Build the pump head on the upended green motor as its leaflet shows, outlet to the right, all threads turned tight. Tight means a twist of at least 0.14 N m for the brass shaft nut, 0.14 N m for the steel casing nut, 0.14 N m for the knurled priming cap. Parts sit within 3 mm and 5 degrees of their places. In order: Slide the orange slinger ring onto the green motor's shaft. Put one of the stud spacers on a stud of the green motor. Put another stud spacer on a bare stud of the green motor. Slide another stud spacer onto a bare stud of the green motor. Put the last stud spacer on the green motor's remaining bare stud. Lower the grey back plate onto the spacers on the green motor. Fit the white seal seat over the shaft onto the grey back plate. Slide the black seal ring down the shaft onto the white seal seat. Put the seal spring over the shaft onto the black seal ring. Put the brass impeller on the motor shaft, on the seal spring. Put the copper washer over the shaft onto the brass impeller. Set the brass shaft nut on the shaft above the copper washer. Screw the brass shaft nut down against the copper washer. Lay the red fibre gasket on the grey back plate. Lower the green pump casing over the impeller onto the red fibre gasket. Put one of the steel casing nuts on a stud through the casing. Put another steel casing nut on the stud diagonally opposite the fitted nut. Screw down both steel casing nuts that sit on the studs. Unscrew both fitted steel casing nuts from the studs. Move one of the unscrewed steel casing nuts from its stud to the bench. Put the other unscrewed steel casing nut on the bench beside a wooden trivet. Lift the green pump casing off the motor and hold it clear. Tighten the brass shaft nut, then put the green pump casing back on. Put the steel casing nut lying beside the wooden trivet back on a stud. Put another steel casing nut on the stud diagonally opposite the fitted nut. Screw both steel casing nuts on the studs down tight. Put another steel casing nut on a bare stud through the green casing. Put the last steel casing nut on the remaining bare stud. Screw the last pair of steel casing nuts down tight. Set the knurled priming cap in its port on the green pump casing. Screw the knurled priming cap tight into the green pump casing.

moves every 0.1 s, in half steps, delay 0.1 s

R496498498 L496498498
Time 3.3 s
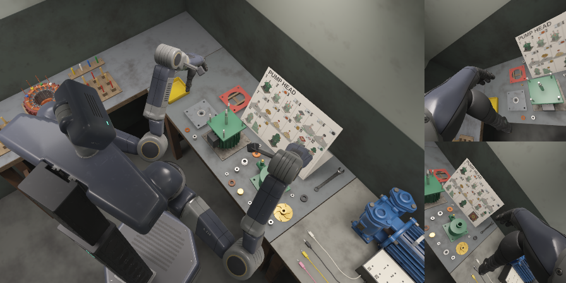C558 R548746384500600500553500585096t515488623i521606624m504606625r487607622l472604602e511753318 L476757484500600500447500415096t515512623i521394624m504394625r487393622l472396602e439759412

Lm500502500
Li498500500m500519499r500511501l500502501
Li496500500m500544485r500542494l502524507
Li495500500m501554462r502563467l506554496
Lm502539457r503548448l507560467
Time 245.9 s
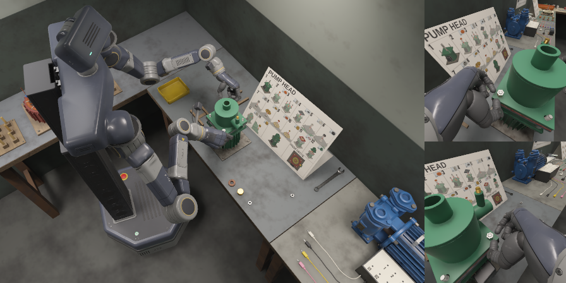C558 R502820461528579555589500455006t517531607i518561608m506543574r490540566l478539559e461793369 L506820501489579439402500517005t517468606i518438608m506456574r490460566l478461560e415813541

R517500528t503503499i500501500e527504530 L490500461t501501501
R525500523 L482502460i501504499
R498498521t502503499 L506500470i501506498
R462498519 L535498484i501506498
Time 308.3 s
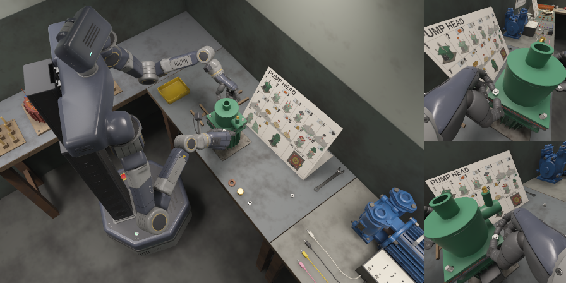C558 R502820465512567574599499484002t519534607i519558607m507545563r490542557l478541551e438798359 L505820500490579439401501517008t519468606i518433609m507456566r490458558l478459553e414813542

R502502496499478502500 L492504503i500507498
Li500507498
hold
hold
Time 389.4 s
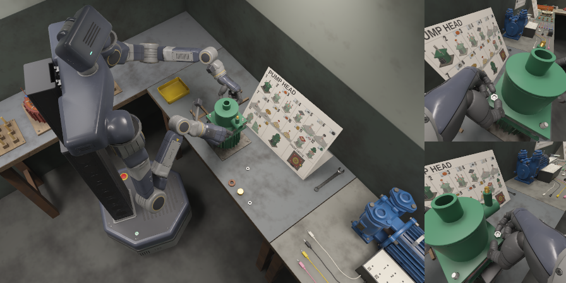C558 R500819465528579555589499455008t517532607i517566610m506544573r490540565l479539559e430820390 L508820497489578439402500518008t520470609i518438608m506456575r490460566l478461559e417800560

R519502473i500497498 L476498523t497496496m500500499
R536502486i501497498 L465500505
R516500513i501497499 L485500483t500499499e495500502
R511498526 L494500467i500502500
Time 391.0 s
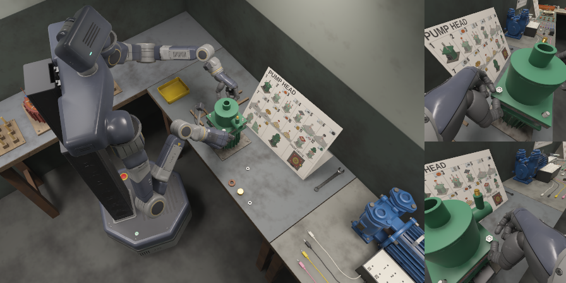C558 R502819462528579555589500455006t514532605i518561607m506543574r490540566l479539560e430819386 L505820501491579440401501516004t517467605i518438607m506456575r490460566l478461559e413801561

R525502528t505501501 L483498456t500501501
R514502519 L488500454i500503501
R475500518t502502499 L522500468
R461498512m500500501 L531498487i500505499m500500501
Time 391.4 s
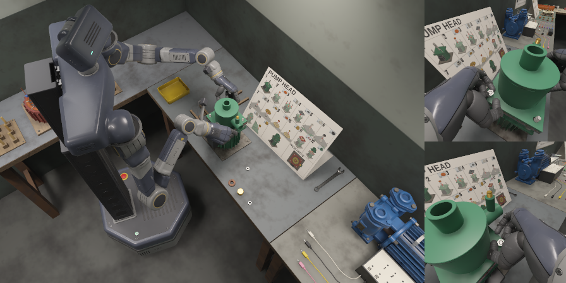C558 R505820466528579554589500455006t518532606i518561608m506544574r490540566l479539560e431821393 L506820495490579439401500516005t517468606i518437609m506457572r490460566l478461559e414801560

R472502495 L509502510i500501499
R485504479t499500500 L501502530
R475500477 L514500536i500499500
R483500478 L507498531e500490511
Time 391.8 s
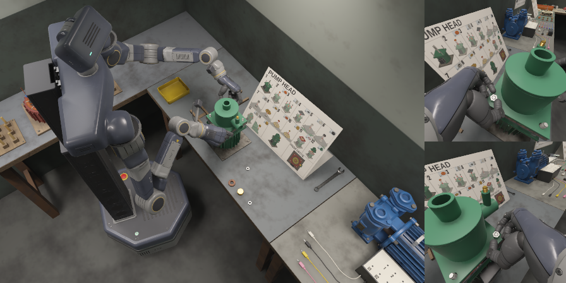C558 R500820464528579555589500455006t519533606i518564609m506543575r490540566l479539560e429820389 L508820497489579439402500518007t520470608i518439608m506457574r490460566l478461559e417800559

R519502475 L476498523t498496497e475504514
R533500488i500496498 L465500505t498496497
R516498513i500499499 L486498481t500499500
R511498526 L495498465
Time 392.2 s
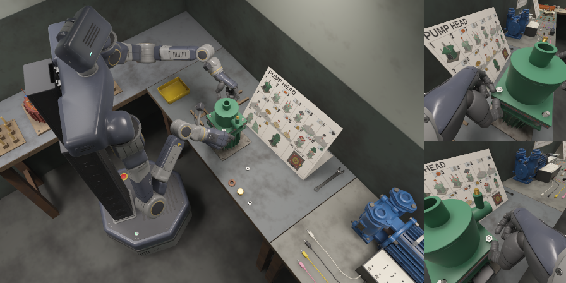C558 R502820461527579555589500455006t514532606i518561607m506543575r490540566l479539560e430819385 L505820501491579439401501516005t517467606i518437608m506457574r490460566l478461559e413801561

R525502529i500501500 L484498455
R518504529e498512547 L492502462t500501500i501505499
R488506525t507502499e487508532 L527504481i501506498
R465500512t503502499e486502503 L533504492i501505498
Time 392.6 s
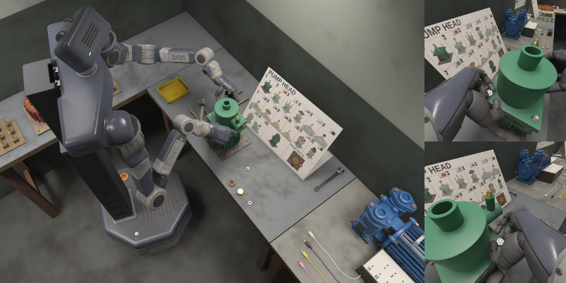C558 R505820466528579554589499455006t517532607i518562607m506544574r490540566l479539560e430821394 L505819495490579439401500517005t517468606i518437609m506457572r490460566l478461559e414801560

R470502494e497494475 L509502510i500501499
R476504484t499500500 L499498530t500498499i500499500
R473500481t498500500i500499500m500499499 L513498538
R485498479 L507498531t499497498
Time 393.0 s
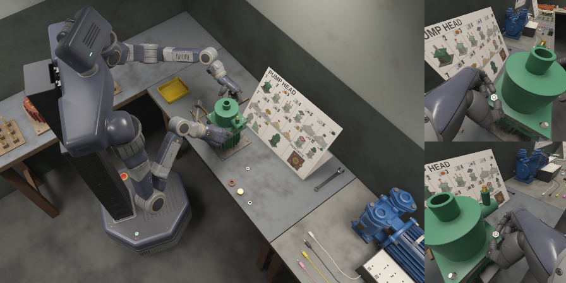C558 R500820464528579555589500455007t519533606i518565608m506543575r490540566l479539560e429820389 L508820497489579439402500517007t519470608i518439607m506457574r490460566l478461559e417800560

R519500475i501495499 L477498521t498495497
R533500488i500496499 L466498504t498496497
R516500513i500499500m500501500 L484498481t499500500e496500500
R511500526 L494498467t500501501
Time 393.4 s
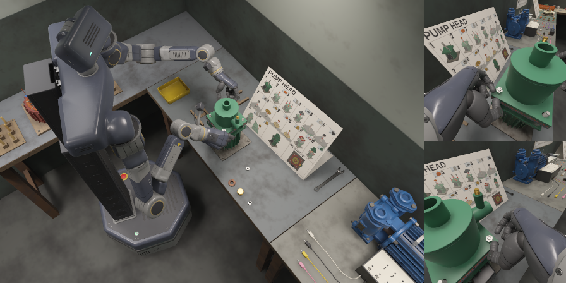C558 R502820461527579555589500455007t515531606i518561608m506543574r490540566l479539560e430819385 L505820501491579439401501516004t517466605i518437608m506457574r490460566l478461559e413801561

R526502526 L483500456
R514502519 L491502459i501504499
R475500518t501503499 L522500472i501507499
R461498512 L531498489i500505499
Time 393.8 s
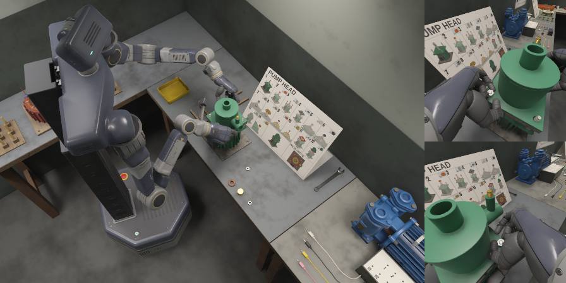C558 R505820466528579554589500455006t517532606i518561608m506544574r490540566l479539560e430821394 L505820495490579439401500516005t517468607i518437608m506457572r490460566l478461559e414801560

R474500496m500498500 L509502510i500501500
R485504479t500499500 L501502529i500499500
R475502477t499499500i500499499 L516500535t499499499
R470500484 L522498526
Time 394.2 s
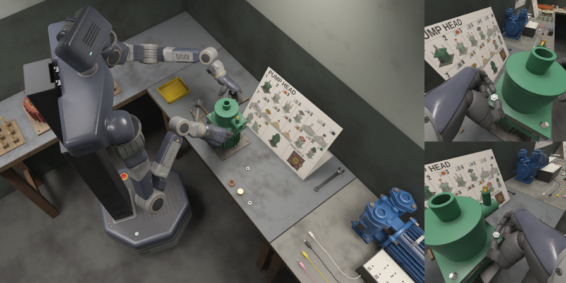C558 R500820464528579555589499455006t518533606i518564609m506544574r490540566l479539560e429820389 L508820497489579439402500518007t519470608i518439608m506457574r490460566l478461559e417800559

R481500494i500496498 Lt497496497
Ri501494497 Lt496494495
Ri500498499 L511500505t496493494
Lt497492494
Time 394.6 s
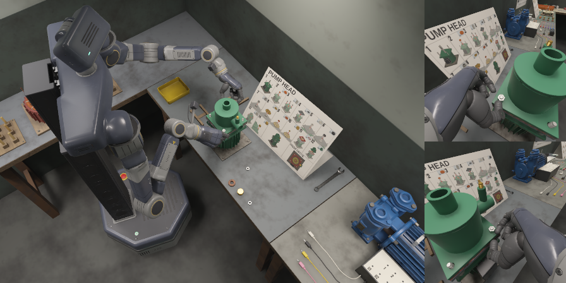C558 R496820463528579555589500455005t517532606i518561607m506543574r490540566l479539560e430818384 L510820500489579439402500518009t518472609i518439608m506457574r490460566l478461559e418799560

R499500497i500500501 Lt498491494
Ri500501501 Lt501498500
L500498496t502502503
L502498496
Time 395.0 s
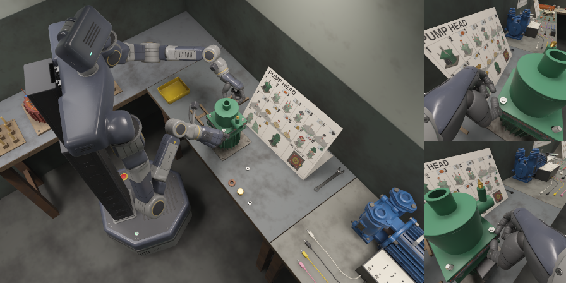C558 R497820463528579555589500455005t517532606i518561608m506543574r490540566l479539560e430818384 L511820500489579439402500517002t517465604i518439608m506457574r490460566l478461559e418799560

Lt501502501
Lt501502501
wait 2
R523500486 L469500502t501502501e477508508
R543500479 L447502502e459516511
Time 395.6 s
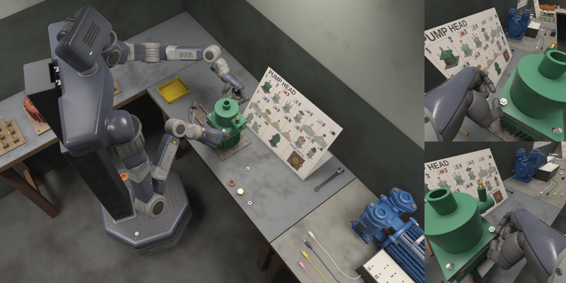C558 R497820463528579555589500455005t517532606i518562608m506543574r490540566l479539560e430818384 L512820499490579439401500517004t517467606i518439608m506457574r490460566l478461559e419798559

R529500499 L466502488t501503501
R509500521 L495500474t500501500
R519502527 L493502465t499499500
R528502522t503501499 L484502470i500503499
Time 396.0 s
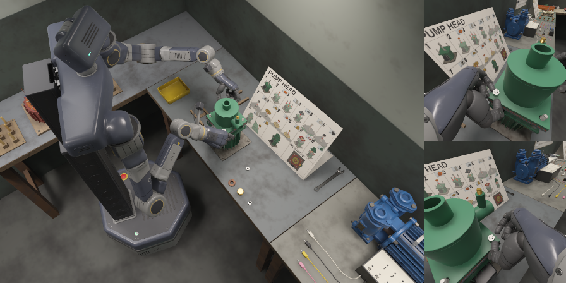C558 R502820463528579555590500455006t515532607i518562608m506543574r490540566l479539560e430820388 L506820497490579439401501517007t518469607i518436609m506457574r490460566l478461559e415801560

R501502520 L509502478i500503499
R466502519 L535502478
R464500503t501501500 L524502495i500501500
R477504488m500498500 L501502520i500499500
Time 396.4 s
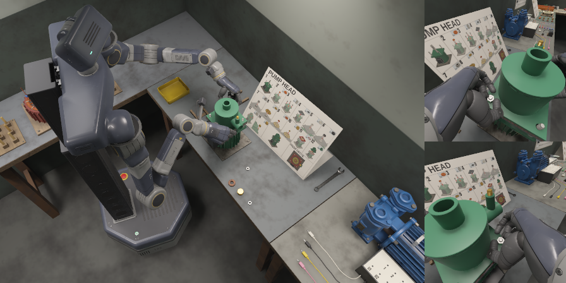C558 R503820466529579554589499454007t518532606i518562608m506546575r490540566l479539560e429822394 L509820493489579439401500517005t517469607i518439608m506457573r490460566l478461559e418800559

R480502479t500500501m500498500 L504502532t500498499
R473500481t499499500i500498499 L515502536
R501502477m500500499 L493500534t496496497e487496512
R532502480i500496498m500501500 L469500528
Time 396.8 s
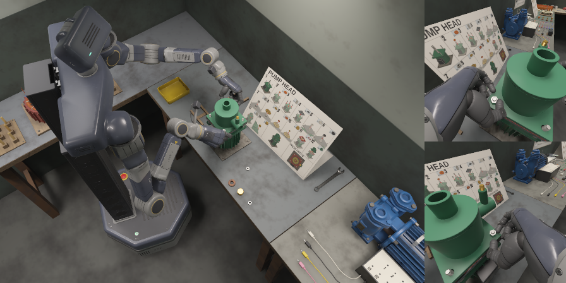C558 R498820462528579555589499455007t518533606i518565609m506543574r490540566l479539560e429819385 L509820496489578439402500518009t523472609i518439607m506457574r490460566l478461559e418800559

R529500503 L478502506t494494496
R507498525 L496500477
R514500529t504500501i500500501 L490502466t500501500i500502500
R521502532t507499504 L484502470t502502501
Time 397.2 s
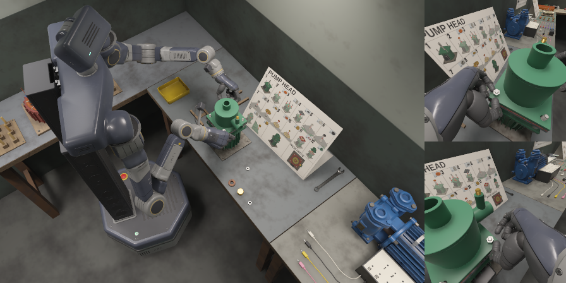C558 R503820462528579554589500455004t511534603i518561607m506544574r490540566l479539560e430820389 L506820496490579439401501517003t516465604i518437608m506457574r490460566l478461559e414801559

R495504539t509498505e491514544 L509502478t502501501i500502499
R469508544t511497506e484510528 L536506480t501501501i500501500
R471506529t513494506i500500499e494500498 L526510504
R481502510t513489509 L502506522m499499503
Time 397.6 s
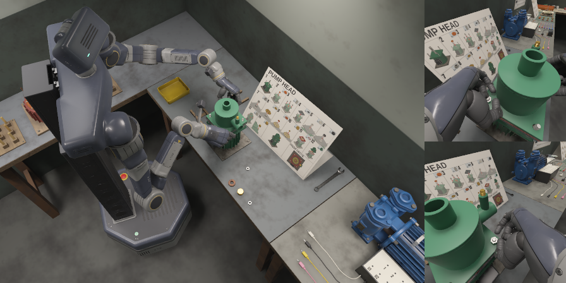C558 R502820463529579554589499453000t508541600i518562608m506544574r490540566l479539560e428821393 L508820493490579440401500517004t516467605i518439607m507457572r490460566l478461559e418800559

R477502499t515489509 L505502536m500500501
R474502489t508496503 L515502538t499500500
R500502478t499500499 L493500534t496497498
R531502478t495502498i500495499 L468500526t494494496i500499500m500500499e464510514
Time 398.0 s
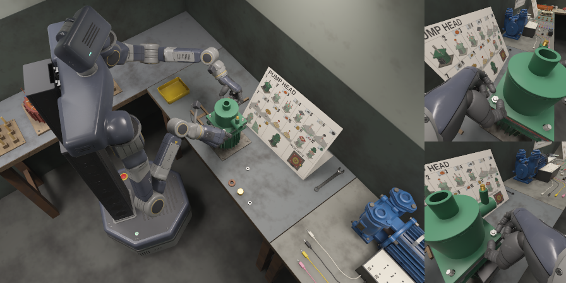C558 R498820463528579555589499455010t523530609i517566609m506544574r490540566l479539560e429819385 L509820497489578439402500518010t524473610i518439608m506457575r490460566l478461559e418799559

R529500499i500497500 L476502501t494495496
R508500523t498503499i500499500 L495500476
R517502526t500504499 L491502464t499500500i500502500
R524502521t501504499i500501500 L484502465t501501501i500503500
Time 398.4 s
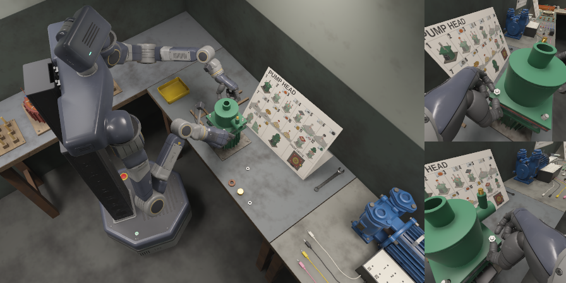C558 R502820463527579555590500455008t517530607i518561608m506544574r490540566l479539560e429820388 L506820498490579439401501517005t516467605i518436608m506457574r490460566l478461559e414801560

R497502518 L508502475
R465502518t500504499 L534502479
R466502504m500499500 L524502495t501501501m500499503
R479502489t500500501m500498500 L501502520
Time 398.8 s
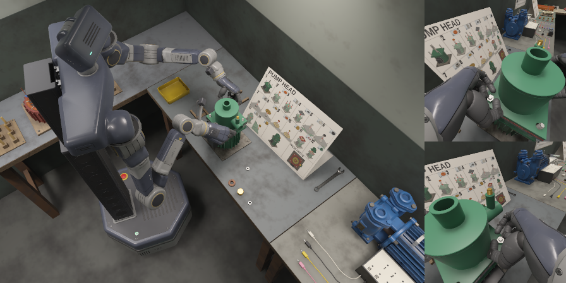C558 R503820466529579554589499454006t518533606i518562608m506546575r490540566l479539560e428822394 L509820493489579439401500517005t518468607i518439608m506457572r490460566l478461559e418800559

R480502479t500499501m500498500 L504502532i500499500
R474502479i500498499 L514502536t498499499
R499502476t500499500 L494500532e487496512
R531502478i500495499 L470500527t493495496
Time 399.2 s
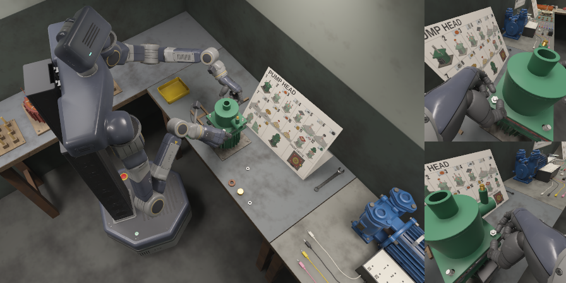C558 R498820462528579555589500455006t518533607i518564608m506543574r490540566l479539560e429818384 L509820497489579439402500518010t523472610i518439607m507456575r490460566l478461559e417800560

R530500501i500498500 L477502504t494495496
R509500525i500499500 L495500476
R517502528i500501500 L491502464t500500501i500502500
R527504528t507499502 L485502468t501501501i500503500
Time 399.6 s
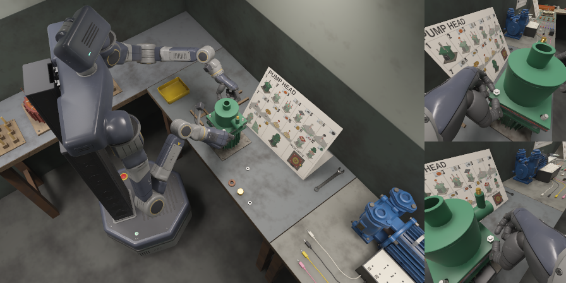C558 R502820462527579555589500455004t512533604i518561608m506543574r490540566l479539560e429819387 L506820498490579439401501517005t516467605i518436608m506456575r490460566l478461559e414801560

R507508526t508501501 L511504479
R472504521 L536506480t501501500i501504498
R466500504 L526504495i500501499m499500503
R477502488t501500500m500498500 L501502520
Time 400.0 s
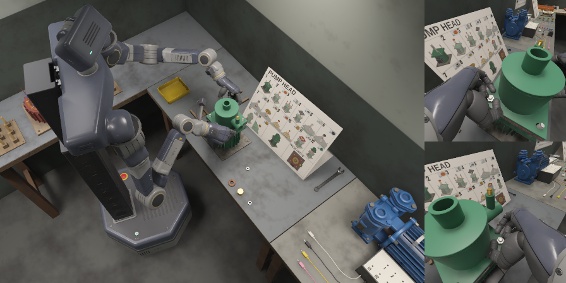C558 R503820466529579554589499454006t519533606i518562608m506545575r490540566l479539560e429822394 L509820494489579439402500517006t518469606i518439608m507456573r490460566l478461559e418800559

R480502479t498500500 L504502532
R473502481 L518500535t498498499i500499501e507486509
R498502478 L507500531t496496498
R530502480t499499500i500496499 L491500527t493494496
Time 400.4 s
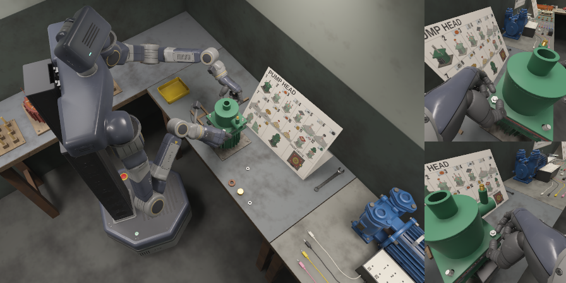C558 R498820463528579555589499455006t519533607i518565609m506543574r490540566l479539560e429819385 L509820496489579439402500518009t523472610i518439607m506457575r490460566l478461559e418799559

R530500501 L492502519t492493495
R509500525i500499500 L496502505t495495497
R516502530t503501501 Lt497498498
R527504530t506500502
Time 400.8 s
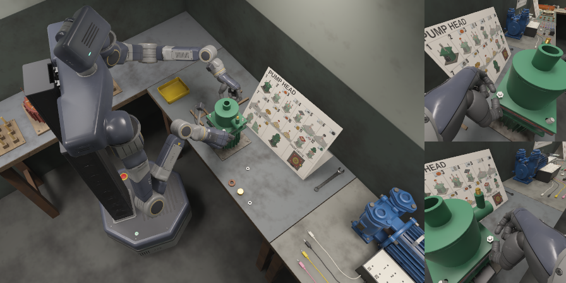C558 R502820462528579555589500455005t512532604i518561608m506543574r490540566l479539560e430819387 L508820500490579439401500517003t516466605i518438608m506457575r490460566l478461559e416800560

R507506531t509500502 Lt501502501
R475504524t505503499i500501500 Lt503503502
R468500504
R475502488 Lt502501502
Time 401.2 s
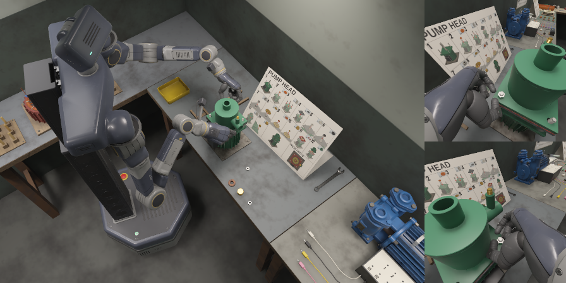C558 R503820466529579554589499454006t519533606i518562608m506545574r490540566l479539560e429822394 L508821500489579439401500517004t516467605i518438608m506457575r490460566l478461559e416800560

R479504477t499500500
R470502477t497499500i500498499
R473502487i500496499
Ri500494498
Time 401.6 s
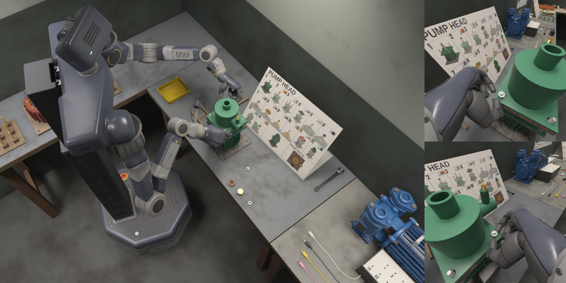C558 R498820463528579554589499455007t519533606i518566609m506543574r490540566l479539560e430818384 L508821500490579439401500517005t518468606i518438608m506457575r490460566l478461559e416800560

Ri500494499
R495502502i500495499
hold
hold
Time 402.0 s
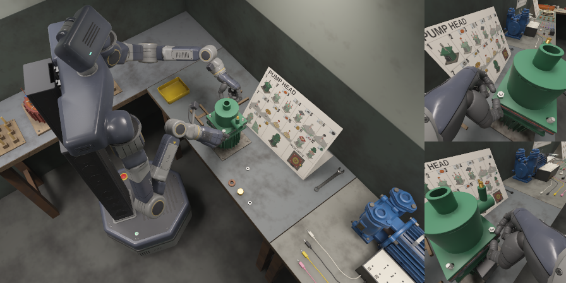C558 R497820463528579555589500455005t518532606i518560607m506543574r490540566l479539560e430818384 L508820500490579439401500517005t518468606i518438608m506457575r490460566l478461559e416800560

L486500498
Ri500501500 L475500498
Ri499502501 L484500487
L499502471
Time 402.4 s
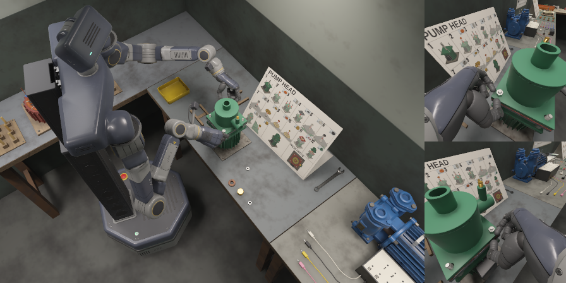C558 R497820463528579555589500455004t518532606i518559607m506543574r490540566l479539560e430818383 L506820500490579439401501517006t518468607i518437608m506457575r490460566l478461559e413801560

Ri499502501 L492502462i500502500
Ri499503501 L483502467i500502500
L506502474t499500500
L532502479i500502499
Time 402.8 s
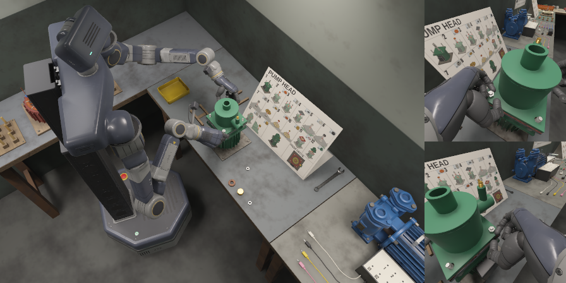C558 R496820463528579555589500455005t518532606i518560607m506543574r490540566l479539560e430818383 L505820495490579439401501517006t518468607i518437608m506457573r490460566l478461559e414802559

Ri499502501 L525504497m500499503
L503504519i500499500e499494508
L506502533
L515500536
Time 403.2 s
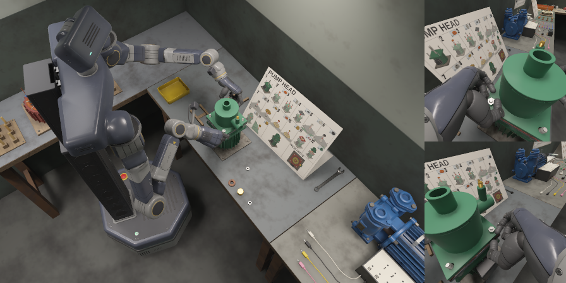C558 R497820463528579555589500455005t518532606i518561607m506543574r490540566l479539560e430818384 L509820494489579439402500518006t519469607i518439607m506457574r490460566l478461559e418800559

Ri499502501 L493502534t496497498
Ri499501501 L469502528t493494495
L477502504t494494496
L495500476t497498498
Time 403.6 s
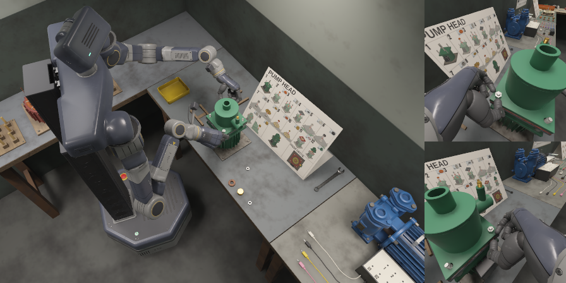C558 R496820462528579555589500455006t517532606i518562608m506543574r490540566l479539560e430818384 L506820500490579439401501517005t518468606i518438608m506456575r490460566l478461559e414801560

L488500465t501501500i500502500
L481500466t502502501
Ri499501501 L508502475t502502502
L532502479e539482494
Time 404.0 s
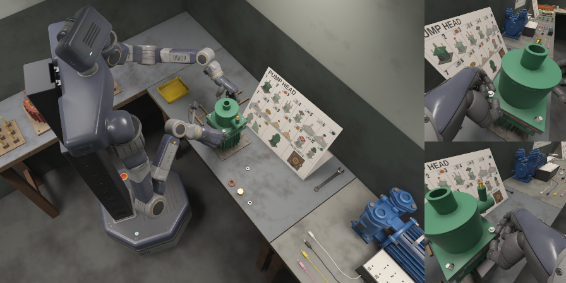C558 R497820463528579555589500455006t518532606i518562608m506543574r490540566l479539560e430818384 L505820495490579439401501516005t517467605i518437608m506456573r490460566l478461559e414802559

L523504496e523484501
Ri500499500 L504502521
L506502533t499499500
L515500536i499499501
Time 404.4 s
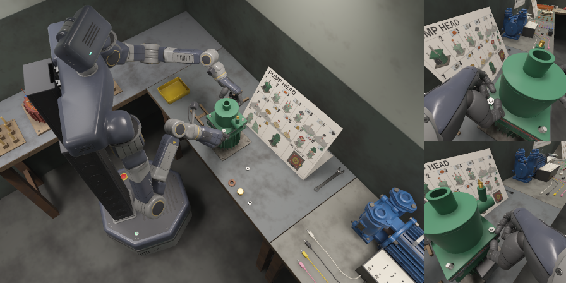C558 R497820463528579555589500455006t518532606i518562608m506543574r490540566l479539560e430818384 L509820494489579439402500518006t520469607i518439607m506456574r490460566l478461559e418799559

L495500535t495497498
L470500527t493494496
L477502504t493494495
L495502476
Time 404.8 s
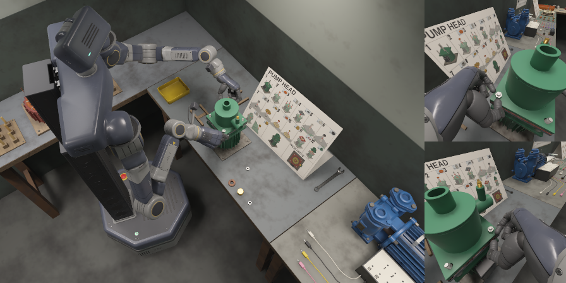C558 R496820462528579555589500455005t518532606i518561607m506543574r490540566l479539560e430818383 L506820500490579439401501517006t518468607i518438608m506456574r490460566l478461559e414801560

L488502465t501501500
L479502466
L506502474t503502502
L534502481t501501501e540482497
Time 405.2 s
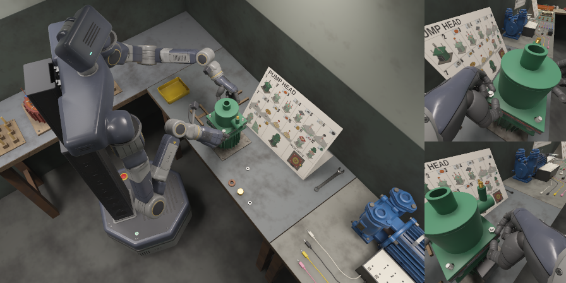C558 R497820463528579555589500455005t518532606i518561608m506543574r490540566l479539560e430818384 L505820495491579439401501517005t516467605i518437608m506456573r490460566l478461559e414802559

Ri499501501 L525504497
L504502521i500501499
L508502533
L518502535
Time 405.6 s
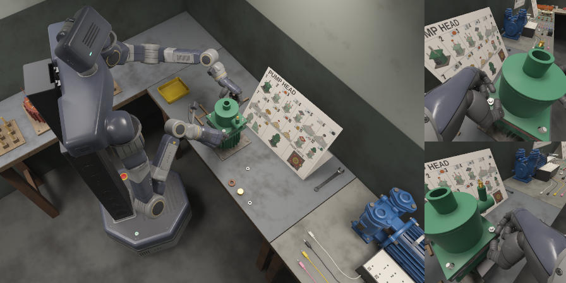C558 R496820463528579555589500455005t518532606i518561608m506543574r490540566l479539560e430818384 L509820494489579439402500518007t520469607i518438608m506456574r490460566l478461559e418800559

L506500533t496496498
L491500527t493494496i500500501
L491500518t492493495
Ri500501500 Lt495494496
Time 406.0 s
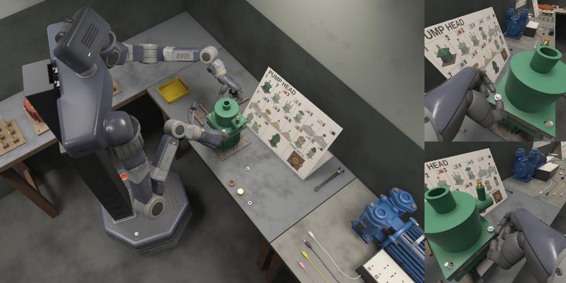C558 R496820462528579555589500455006t518532606i518562608m506543574r490540566l479539560e430818384 L508820499490579439401501517007t520470608i518438608m506456574r490460566l478461559e416800560

hold
Lt498499499
Ri499501501 Lt499501500
Lt500502501
